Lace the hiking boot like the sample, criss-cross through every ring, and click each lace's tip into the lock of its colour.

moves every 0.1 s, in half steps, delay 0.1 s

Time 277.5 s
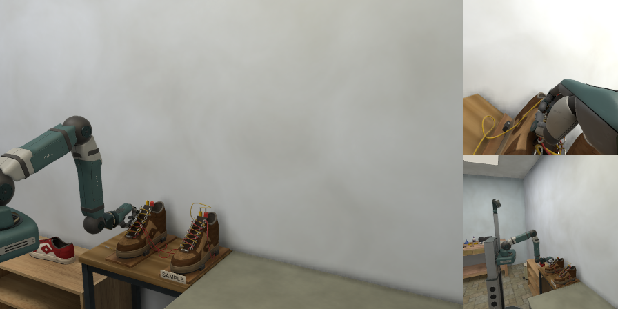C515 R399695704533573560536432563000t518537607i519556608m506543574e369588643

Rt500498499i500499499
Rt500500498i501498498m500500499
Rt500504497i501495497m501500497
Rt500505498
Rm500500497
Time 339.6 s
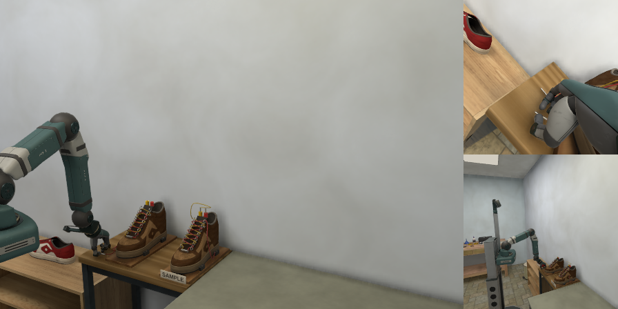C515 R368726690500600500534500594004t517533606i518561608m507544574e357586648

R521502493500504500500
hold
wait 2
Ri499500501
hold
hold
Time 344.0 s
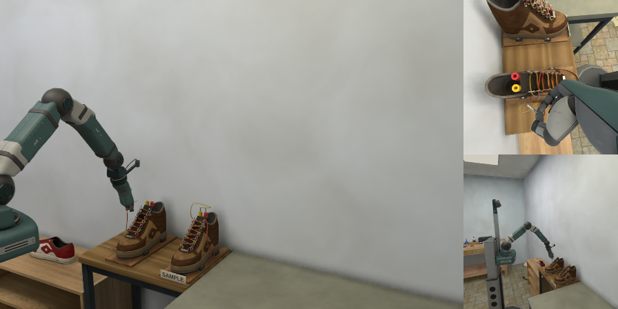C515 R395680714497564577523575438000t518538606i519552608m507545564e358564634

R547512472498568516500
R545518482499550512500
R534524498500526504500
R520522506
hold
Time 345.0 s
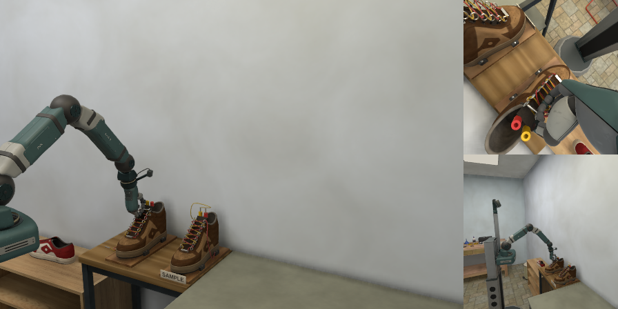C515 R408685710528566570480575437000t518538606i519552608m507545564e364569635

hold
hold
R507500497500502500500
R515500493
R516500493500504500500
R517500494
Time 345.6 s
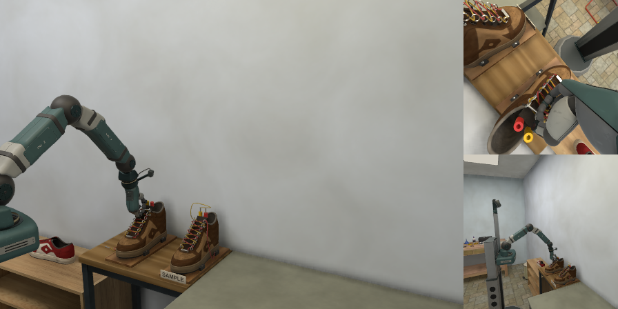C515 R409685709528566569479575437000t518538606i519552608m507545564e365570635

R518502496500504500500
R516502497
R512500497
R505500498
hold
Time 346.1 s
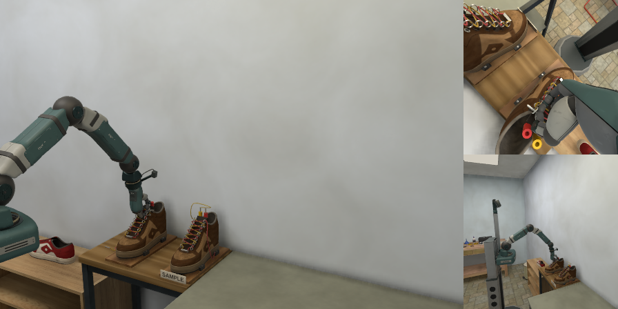C515 R413685708530566569478575438000t518538606i519552608m507545564e366571635

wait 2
R502500499
hold
R502500499
hold
Rt500503499i500497498m500500501
Rt500501499i500501499m500500502
Rt500497500i499506500m500499507
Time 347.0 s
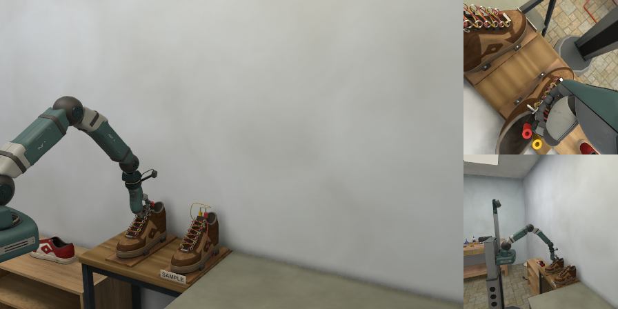C515 R413685708530566569477575438000t518538606i519552608m507545565e366571635

Rt500496501i499509500m500497507
Rt500495501i499509501m499499507
Rt500497501i499508501m499500504
Rt500499500
hold
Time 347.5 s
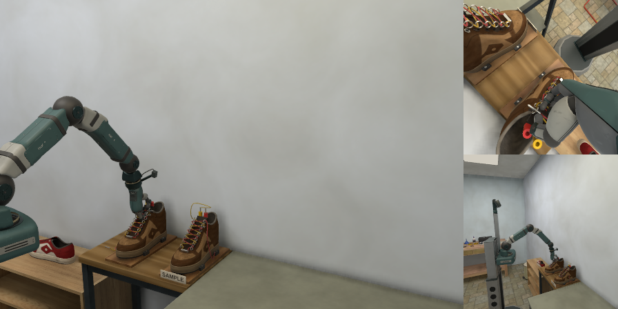C515 R413685708530566569477575438004t518533607i518561608m506543573e366571635

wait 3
R502498499
hold
Ri500500501
hold
Ri500499500
hold
Ri500499499
hold
Ri500498500
Ri500498500
R501494493498500501500
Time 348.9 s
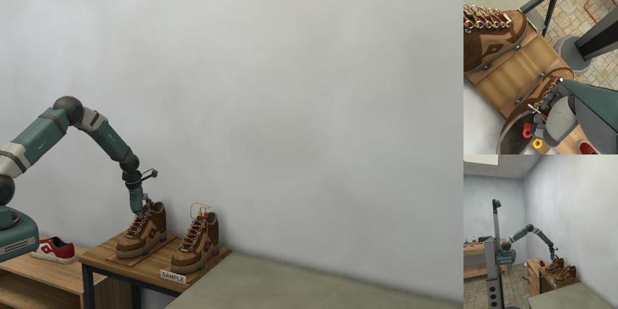C515 R413685708530566569477575438004t518533606i518562608m506543574e366570635

R497484484495500502500
R500476480488500508500
R509480485476502515500
R518488496464504523500
R523494503461504524500
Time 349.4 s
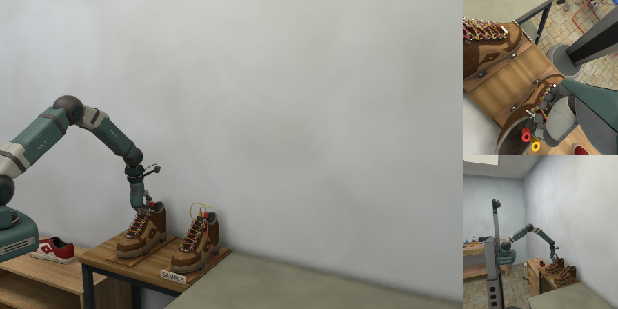C515 R414681704525577559471564429004t518533606i518561608m506543574e367570634

R522498505462502524500
R519506507468502521500
R513516509476502515500
R508526512488500508500
R504526509
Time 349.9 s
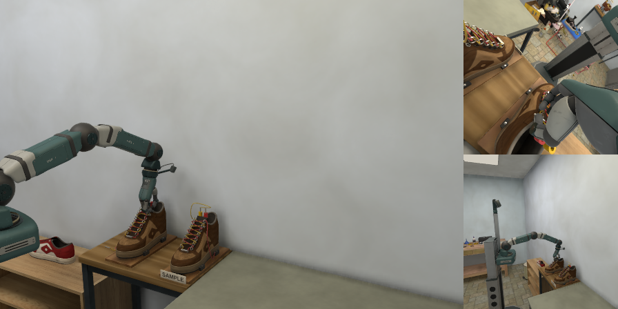C515 R418683705510594533460535415004t518533606i518561608m506543574e374594642

R502514504500500500500
hold
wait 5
Rt500504500i501495500
hold
Ri501495500
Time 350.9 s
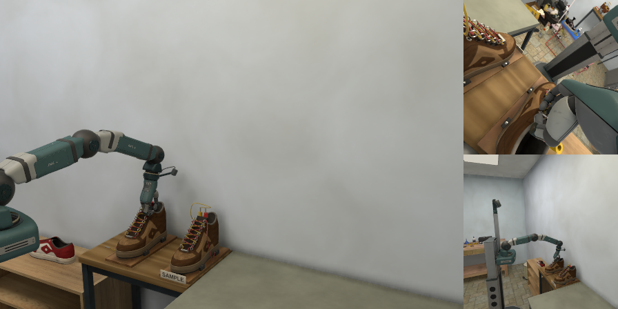C515 R418686706510594533460534415003t518534606i518560608m506543574e375600644

Rt500502500i500494500
hold
Rt500502500i500496499
Rt500499499i500498498
Rt500501498i501497497m500500498
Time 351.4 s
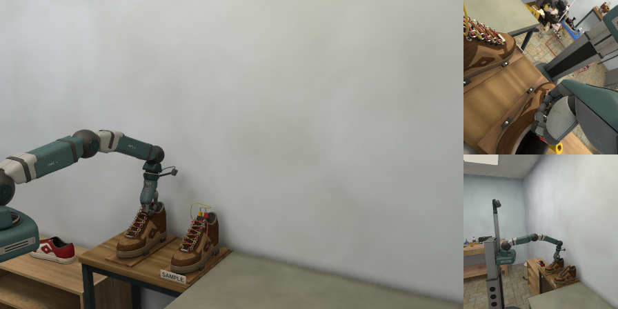C515 R418686706510594533460534415000t518537607i519553609m506543574e375600644

Rm500500497
Rt501503498i501496498m500500497
Ri500497499m500500497
Rm500500497
Rt500503499m500500497
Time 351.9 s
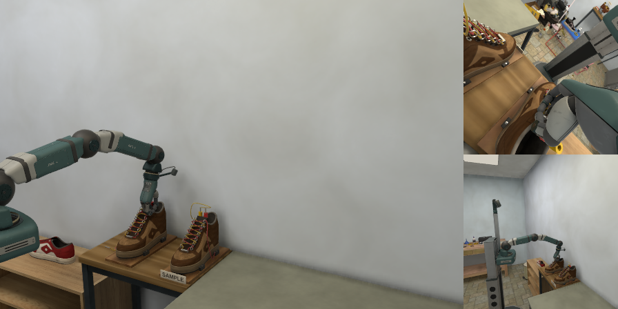C515 R418686706510594533460534415000t518537606i519551607m506543570e375600644

Rm500500497
R505500498500502500500m500500497
R521496488500504500500
R534486478504502498500
R537466470515496493500m500501499
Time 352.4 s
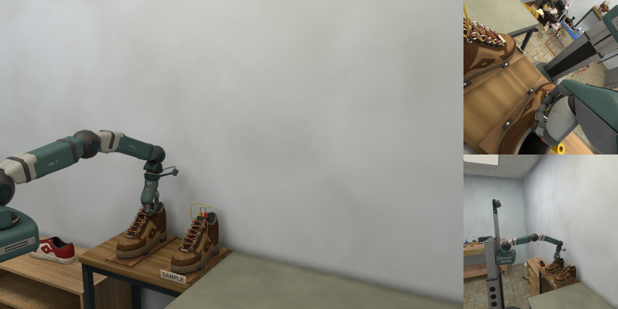C515 R420686705511594533459534416000t518537606i519551607m506543566e376600643

R529444463527484488500
R514424458538472478500
R504412456542464472500
R499406454542460466500
R502406455539458460500
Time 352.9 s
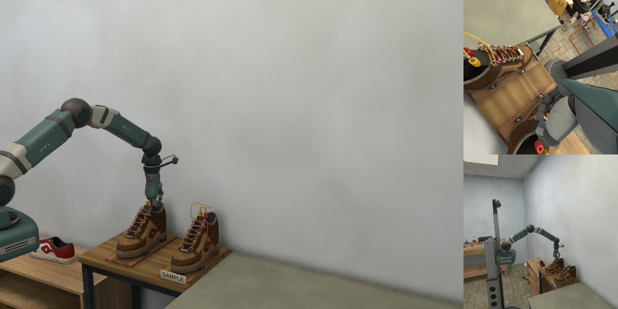C515 R427667696515576563486565425000t518537606i519551607m506544565e370560623

R503406457536458453500
R502406462532460450500
R502408471528462446500
R503410483525466443500
R505412498521468440500
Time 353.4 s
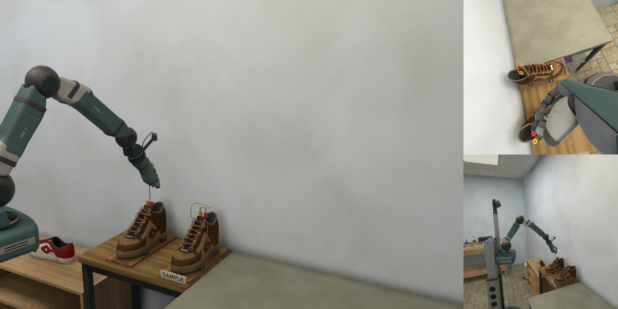C515 R427642688515548586539577450000t518537606i519551607m506544565e358543605

R503414507520470438500
R502414514517472435500
R502412519516476434500
R502404519515480432500
R502394519514484434500
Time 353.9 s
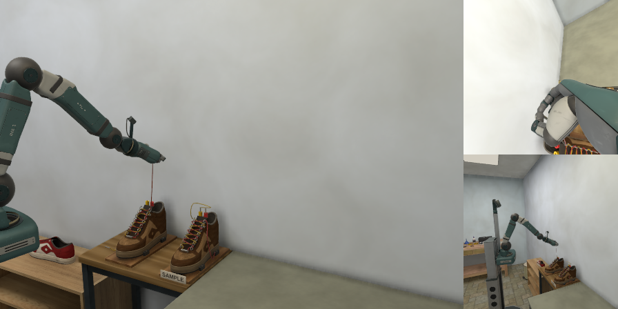C515 R428618690510525596587545479000t518537606i519551607m506544565e350537596

R500378515514490448500
R500364511514496463500
R499356507512498477500
R499362503510500489500
R500382500506500495500
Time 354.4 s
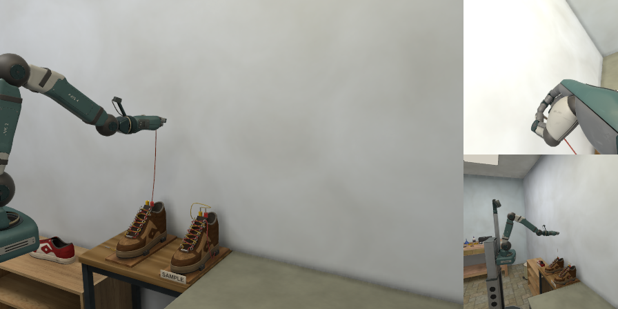C515 R428584693510510599599506490000t518537606i519551607m506544565e343534588

R500402500505500498500
R501418502
R501436502
R500464500
hold
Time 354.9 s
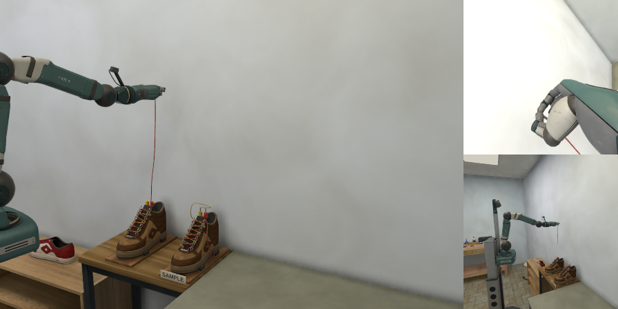C515 R428558693510506599599504490000t518537606i519551607m506544565e337532581

hold
hold
hold
hold
hold
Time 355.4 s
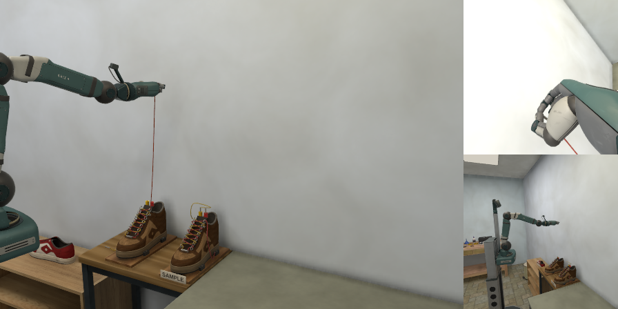C515 R428556693510506599599504490000t518537606i519551607m506544565e336532581

hold
hold
R508558512498500501500
R514616527495498502500
R519644533493498503500
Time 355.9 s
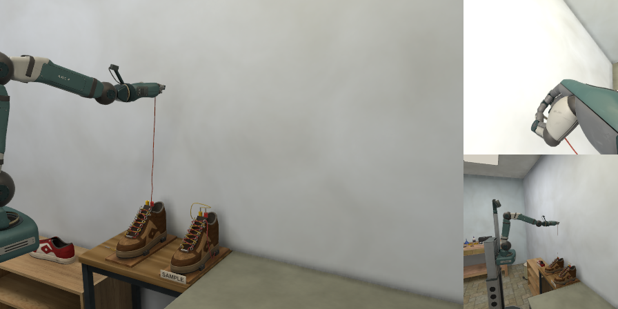C515 R428561694510506599599504490000t518537606i519551607m506544565e338533583

R518644529493498503500t501504498i500498499
R511640519487498501500
R509640511479498498500
R506640504472496495500
R506640499468496492500
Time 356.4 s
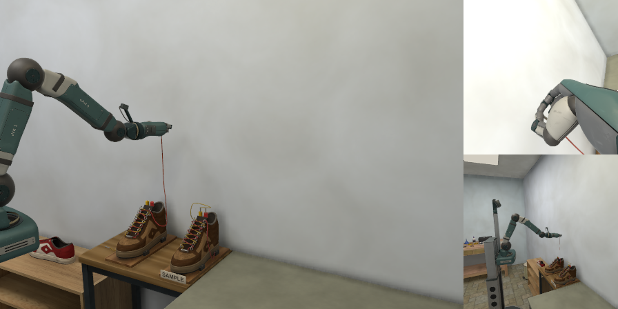C515 R432600700508517598600504491000t518538605i519552608m506544565e352539599

R505640496465494491500
R503640497463492490500
R500636496456488489500
R497630493448482486500
R492620488442476482500
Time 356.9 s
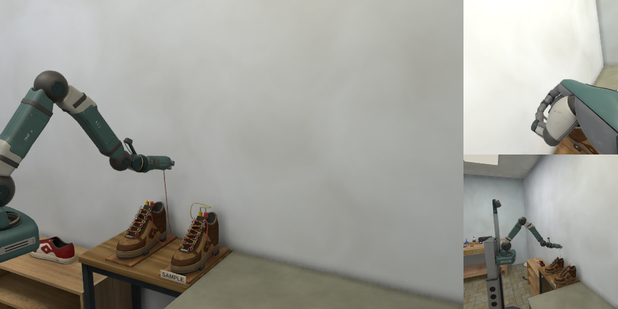C515 R433639699504549587600494499000t518538605i519552608m506544565e364549612

R491610484438470480500
R491604484437466482500
R489602485438462484500
R486602484441458485500
R486606478445456485500
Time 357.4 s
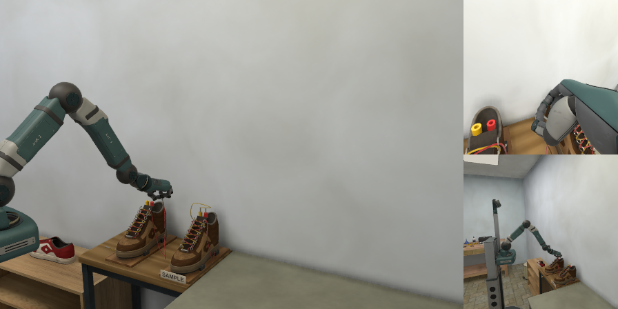C515 R430671694497588548593486533000t518538605i519552608m506544565e371558619

R481606467453460488500
R476602456464468492500
R472594442477478493500
R469586435486486493500
R467582432489490496500
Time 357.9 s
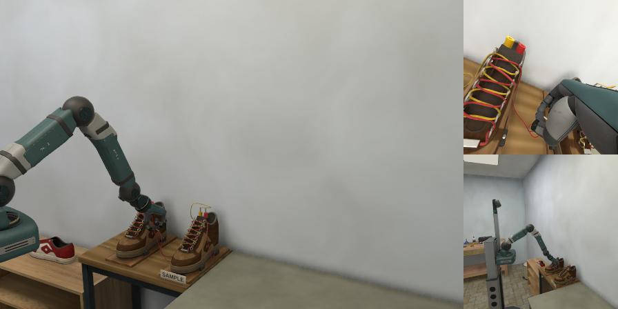C515 R424699683497599510576496565000t518538605i519552608m506544565e378570626

R469582431490494498500
R471580436490494498500
R476572447492494497500
R486556469
R495538489
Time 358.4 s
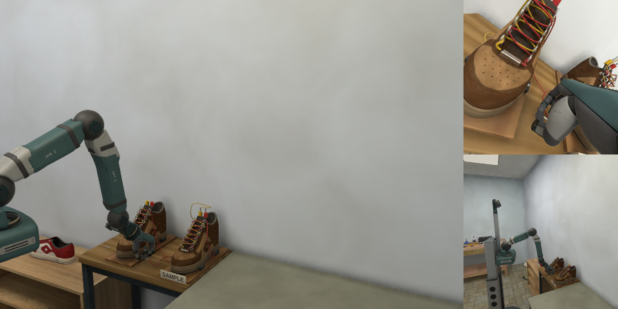C515 R416720666500600500571500570000t518538605i519552608m506544565e384582629

R499520498
hold
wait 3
Rt500502499
Rt500501500i500499500
Rt500499500i500501500
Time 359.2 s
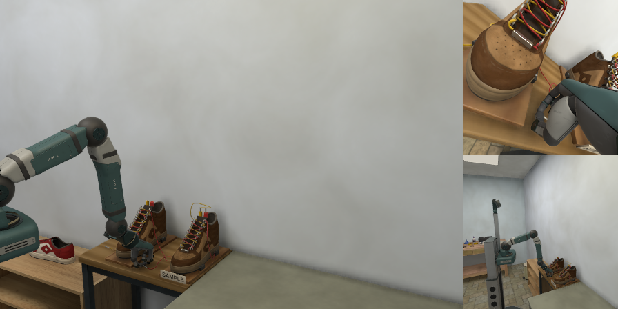C515 R416726664500600500571500570000t518538605i519552608m506544565e386587630

Rt500497500i500503500
Rt500495501i499505500
Rt500493502i499509500m500499503
Rt500498501i499506500m500498504
Rm500499507
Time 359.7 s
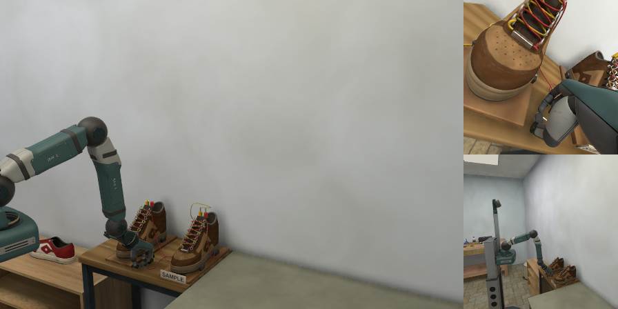C515 R416726664500600500571500570003t518533607i518557608m506544565e386586630

Rm500500506
Rm500501504
R502500499m500500502
R506500495500502500500m500501502
R512500488500504500500
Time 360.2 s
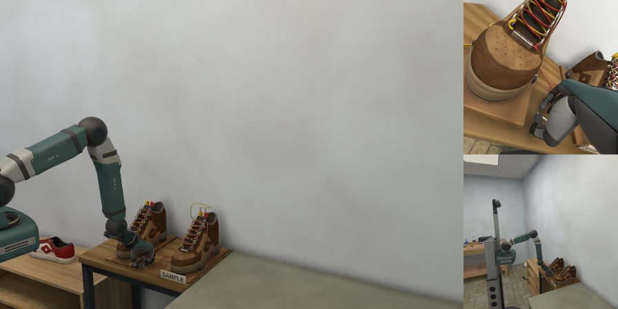C515 R416726664500600500571500570004t518533607i518561608m506543573e386587630

R513500485500504500500
R513500485500504500500
R514500487500504500500
R514502487500504500500
R509502491
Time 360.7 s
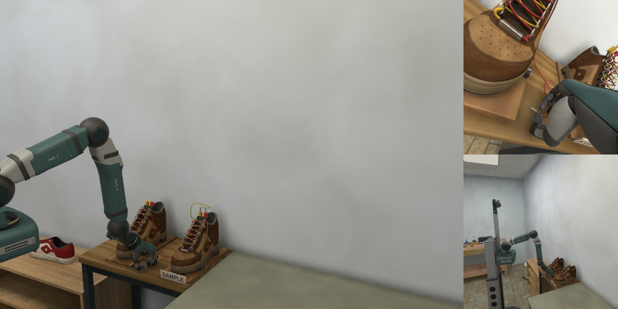C515 R419726661500600500574500568004t518533607i518561608m506544574e388587627

hold
hold
hold
hold
hold
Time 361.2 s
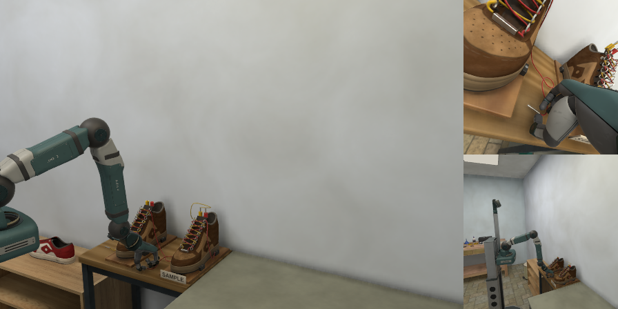C515 R420726660500600500574500567004t518533607i518561608m506544574e389587627

hold
hold
hold
hold
hold
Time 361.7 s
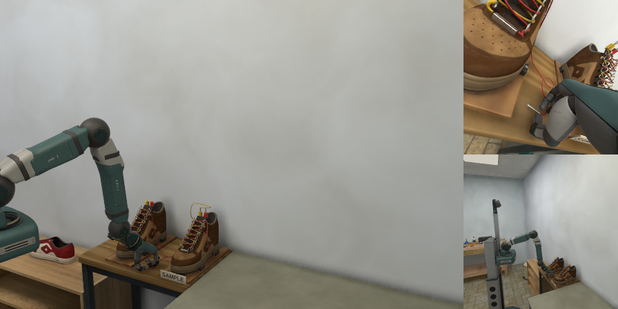C515 R420726660500600500574500567004t518533607i518561608m506544574e389587627

hold
hold
Rt500505500i501495500
hold
R498500501i501495500
Ri500495500
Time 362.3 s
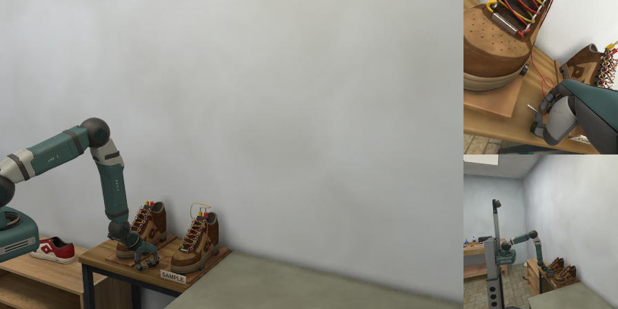C515 R420726660500600500574500567000t518536607i519557608m506544574e389587627

Ri500495500
Rt499501500
Rt499503500
Rt500500499i500499499
Rt501503498i501496498m500500498
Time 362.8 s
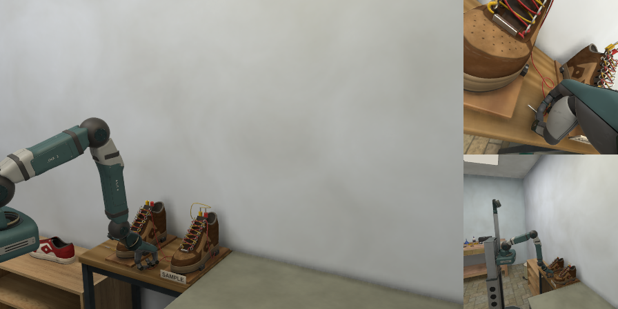C515 R420726660500600500574500567000t518538607i519553608m506544574e389587627

Rt501504497i501495497m500500497
Rt500504498m500500497
Rm500500497
Rm500500497
Rm500500497
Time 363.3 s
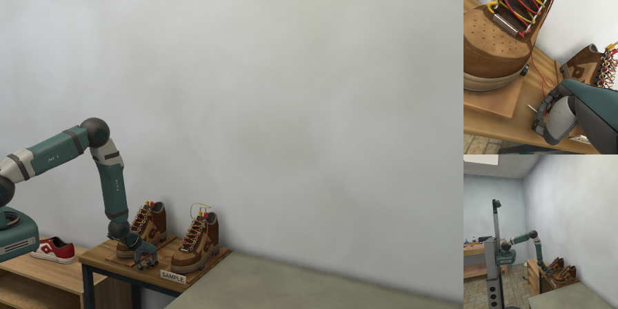C515 R420726660500600500574500567000t518539606i519552608m506544570e389587627

Rm500500497
hold
Rm500500497
hold
hold
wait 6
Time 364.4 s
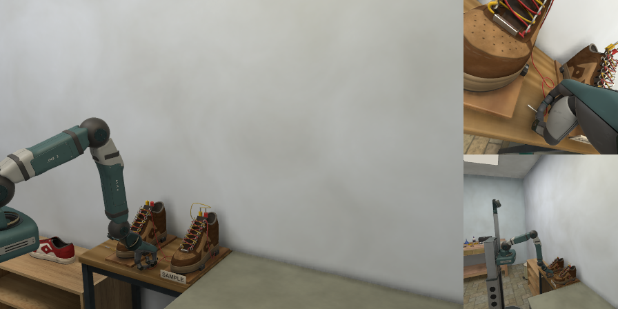C515 R420726660500600500574500567000t518539606i519552608m507544565e389587627

hold
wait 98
R500464500t500505498i501495497
R502426504499498498500t501508496i502491495
R506402519501488488500t501511494i502489493m500501499
R512396536503478477500m500501498
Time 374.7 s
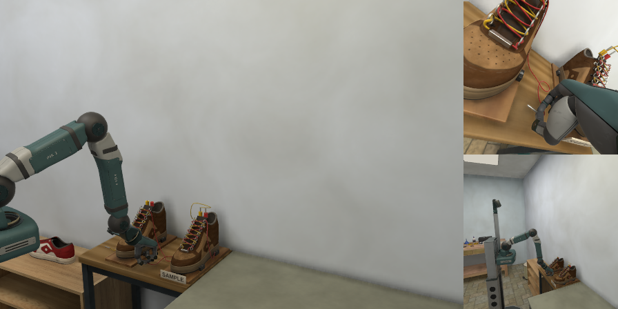C515 R420718660501600500574499567000t518539606i519552608m507544565e386580625

R519394551505470467500t502512493i503488492
R520392559504468461500t501512493
R518394564502464455500m500500499
R516402565500464452500
R509418564497462444500
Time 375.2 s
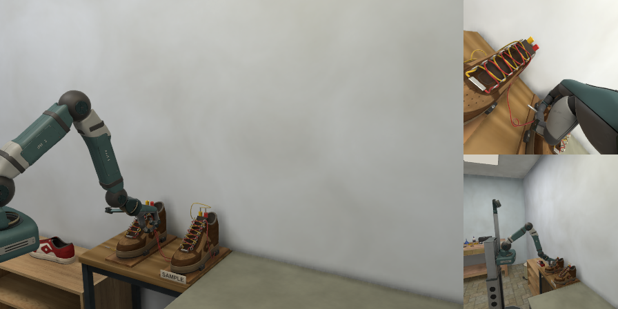C515 R426689674531595507549478584000t518539606i519552609m507545563e376563621

R502438563493460440500
R495454562489460437500
R493462558488464435500
R493466558487468433500
R493468558488472431500
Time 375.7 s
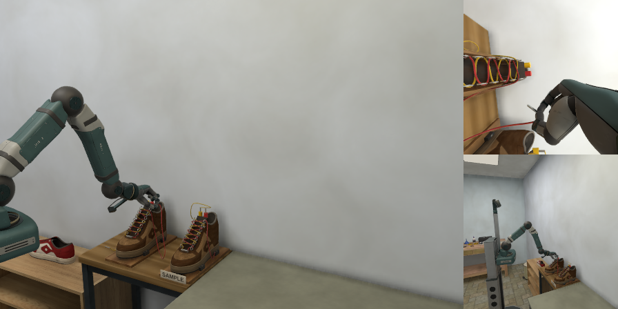C515 R428671691573566519501471596000t518539606i519552609m507545563e370562624

R494468560488476431500
R492470561490480430500
R478482558494484443500
R465498553495486460500
R456510544497488479500
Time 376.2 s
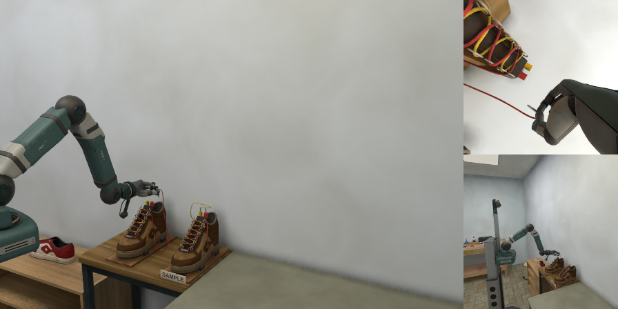C515 R426662707593516533468491594000t518539606i519552609m507545563e369571633

R458522532499490492500
R472530517
R488532508
R496522502
hold
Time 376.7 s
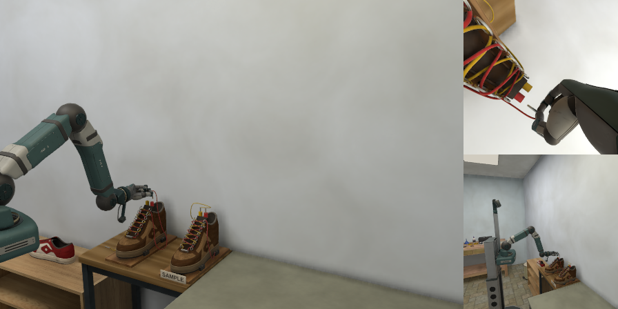C515 R418667715591508540460496592000t518539606i519552609m507545563e367578639

R498500501500500500500
hold
R500500500
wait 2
R500502500
R500506500
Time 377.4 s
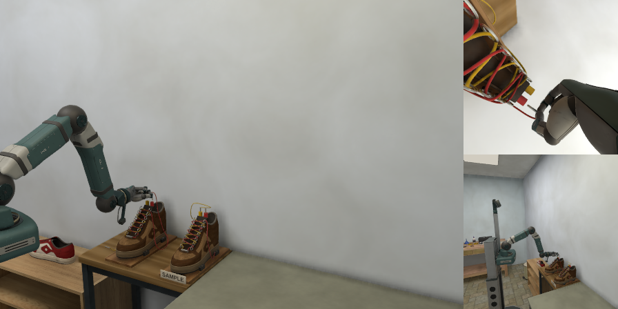C515 R418668715591508540460495592000t518539606i519552609m507545563e367579640

R500508500
R500508500
R500508500
R500510500
R500512500
